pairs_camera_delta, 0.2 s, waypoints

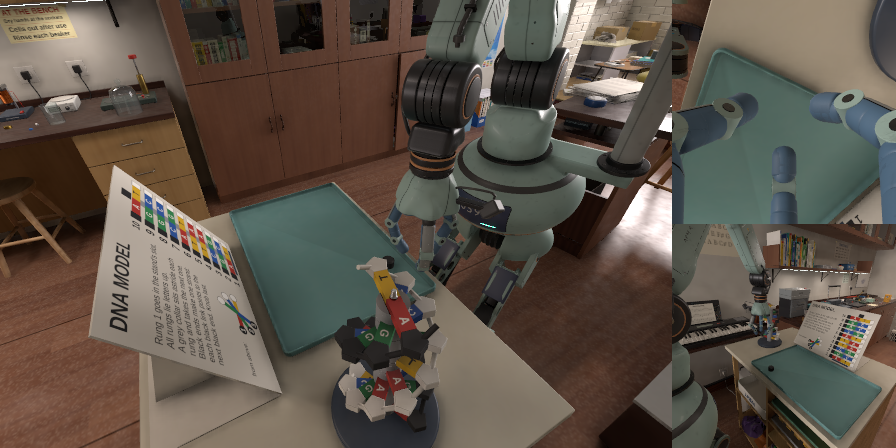R 139 46 537, 5 81 58, -92 27 -30, 39, tips 0 -28 147, 24 14 147, -24 14 146. Base. Camera 520, -5 -80 -60

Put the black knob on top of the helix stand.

position x=-10 y=-5 z=+59 rotation rx=-0.2 ry=-15.1 rz=-11.0 grip=+1 thumb thumb_x=+0 thumb_y=-1 thumb_z=+0 index index_x=+0 index_y=+0 index_z=+0 middle middle_x=+1 middle_y=+0 middle_z=+0 | base forward=+0 left=+0 turn_left=+0.0
